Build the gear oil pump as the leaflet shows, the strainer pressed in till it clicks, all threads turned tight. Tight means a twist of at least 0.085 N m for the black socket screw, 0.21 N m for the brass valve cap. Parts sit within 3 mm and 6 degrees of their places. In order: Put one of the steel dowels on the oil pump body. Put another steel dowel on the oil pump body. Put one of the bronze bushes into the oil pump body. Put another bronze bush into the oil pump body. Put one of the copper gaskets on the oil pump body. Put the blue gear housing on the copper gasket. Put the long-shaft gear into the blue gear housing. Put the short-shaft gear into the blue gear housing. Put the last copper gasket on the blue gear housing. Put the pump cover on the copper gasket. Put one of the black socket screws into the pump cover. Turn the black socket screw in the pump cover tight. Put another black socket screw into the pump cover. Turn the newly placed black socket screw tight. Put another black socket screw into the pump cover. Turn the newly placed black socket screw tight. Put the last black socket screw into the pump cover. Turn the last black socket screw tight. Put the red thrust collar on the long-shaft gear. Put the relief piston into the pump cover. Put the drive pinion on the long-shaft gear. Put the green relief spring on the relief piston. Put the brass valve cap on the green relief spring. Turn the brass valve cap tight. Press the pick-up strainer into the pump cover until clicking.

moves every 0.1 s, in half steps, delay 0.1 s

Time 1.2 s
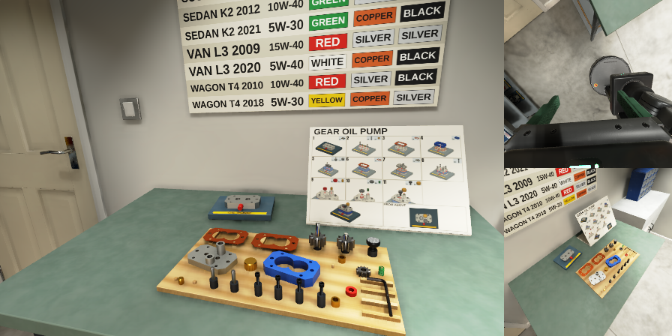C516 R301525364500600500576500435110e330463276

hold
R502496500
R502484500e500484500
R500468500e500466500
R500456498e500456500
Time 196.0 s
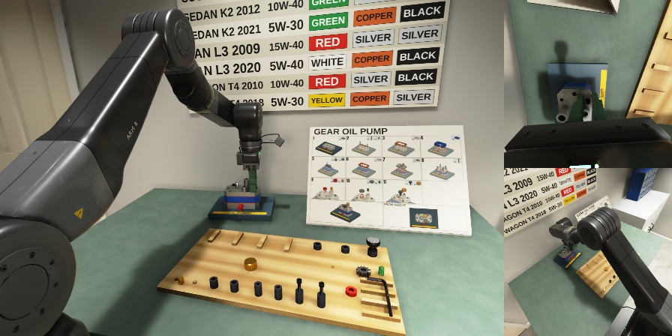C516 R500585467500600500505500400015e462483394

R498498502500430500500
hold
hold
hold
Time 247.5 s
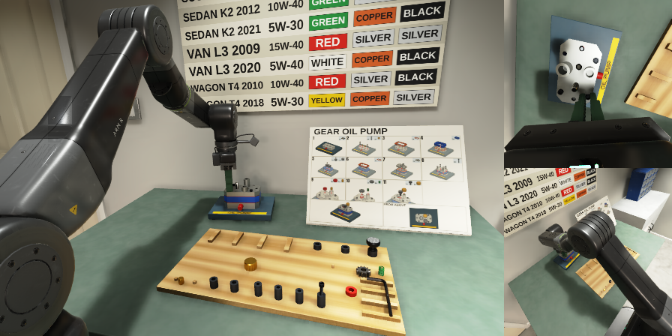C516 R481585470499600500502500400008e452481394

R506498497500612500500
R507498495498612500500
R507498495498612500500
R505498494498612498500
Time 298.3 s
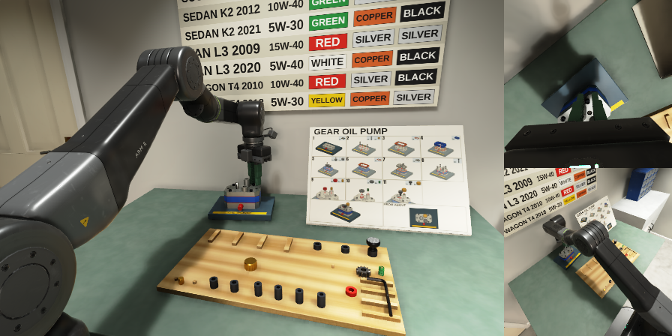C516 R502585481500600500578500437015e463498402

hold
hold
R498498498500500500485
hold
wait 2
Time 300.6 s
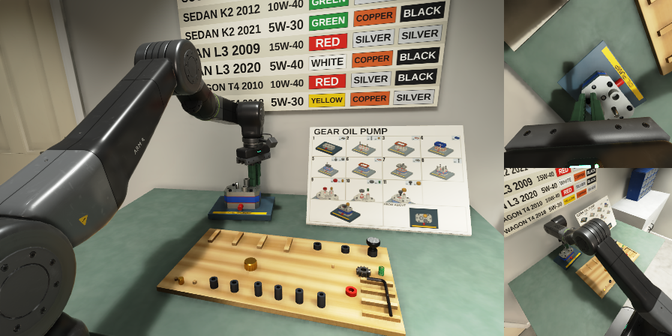C516 R501585479499600500429500430009e463495400

hold
hold
R498500500500472500500
R500500502500426500500
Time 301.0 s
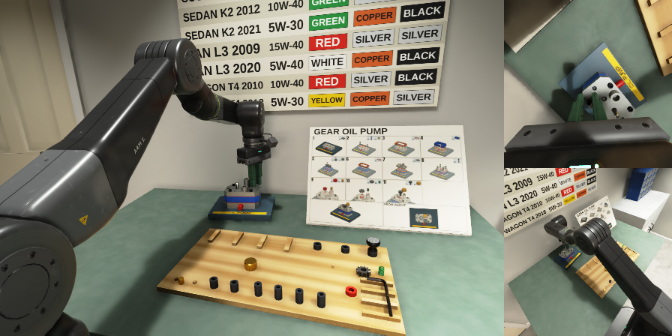C516 R502585478500600500431500428015e463494400

R502498504500392500500
R502498504500382500500
R499498506500380500500
R497498506500380500500
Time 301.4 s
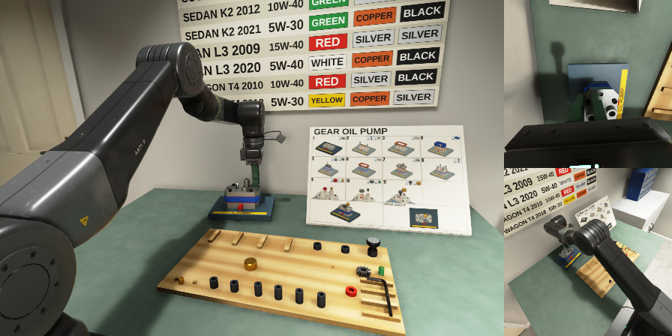C516 R502585480500600500502500400015e463496401

R496498504500380500500
R496498504500380500500
R496498502500408500500
R498498500500456500500
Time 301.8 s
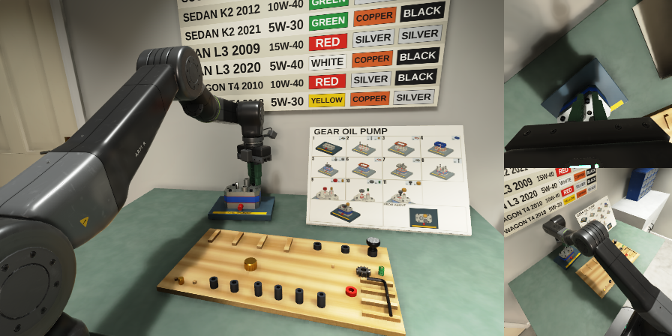C516 R502585481500600500578500437015e463497402

R498498498500488500500
hold
hold
R500498498500500500485
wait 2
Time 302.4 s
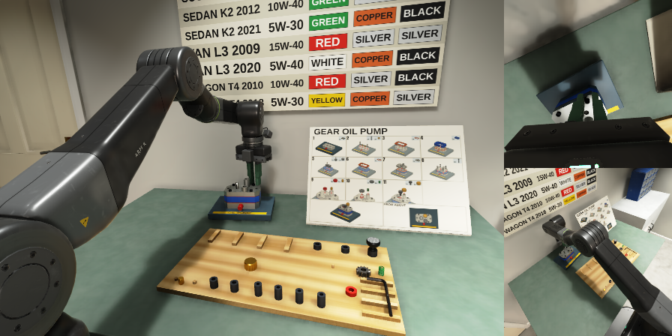C516 R502585481500600500585500447015e463498402

hold
hold
hold
R502498496500528500500
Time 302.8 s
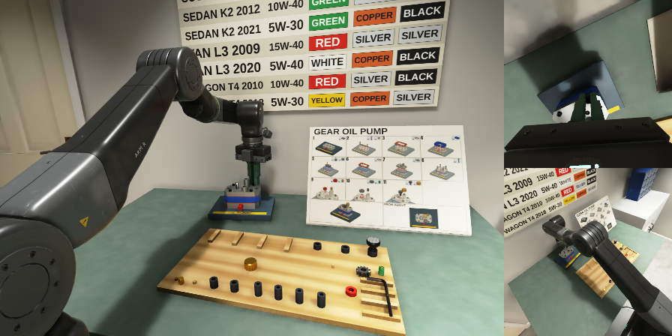C516 R501585482500600500585500447009e462498402

R505498494500576500500
R505498490500608498500
R505498490500618498500
R503498490498620500500
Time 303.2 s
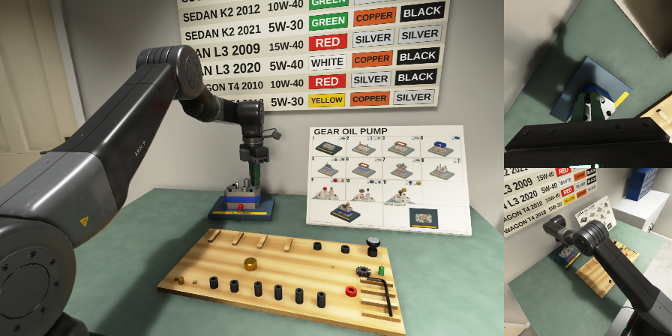C516 R502585481500600500541500409009e463497402

R501498488498622500500
R501498490500622500500
R499498490500622500500
R499498492500594500500
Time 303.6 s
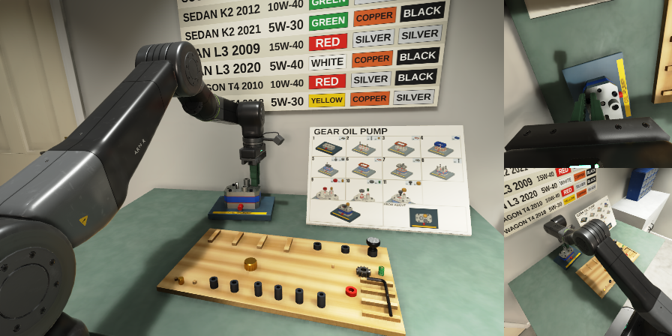C516 R502585479499600500455500411009e463495401

R501498494498546498500
hold
R500498496500502500500
hold
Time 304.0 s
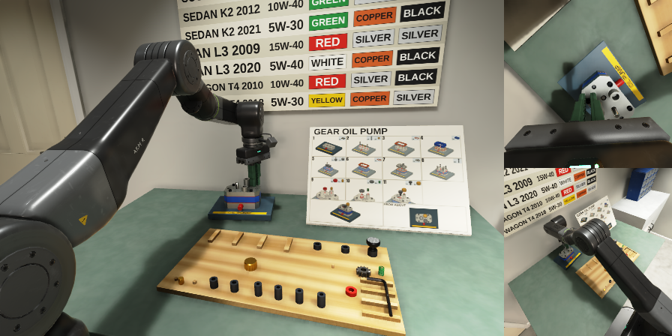C516 R501585479500600500429500429009e463495400

hold
R502498496500500500510
R502498496500500500506
hold
hold
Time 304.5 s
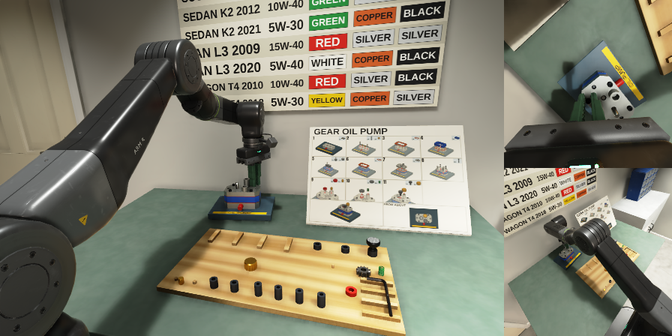C516 R502585479499600500429500429019e463495400

hold
hold
R498498500500474498500
R500498502500426500500
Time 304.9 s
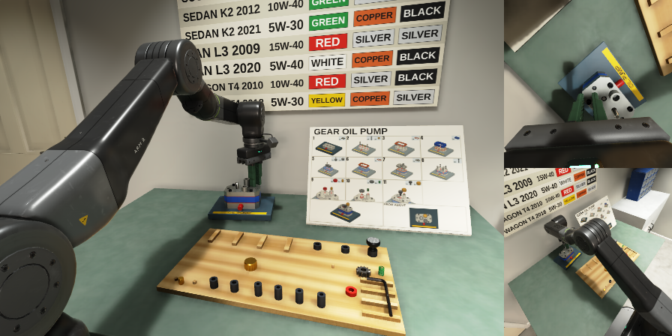C516 R502585479500600500431500428015e463495400

R502498504500392500500
R504498504500382500500
R500498504500380500500
R498498504500380500500
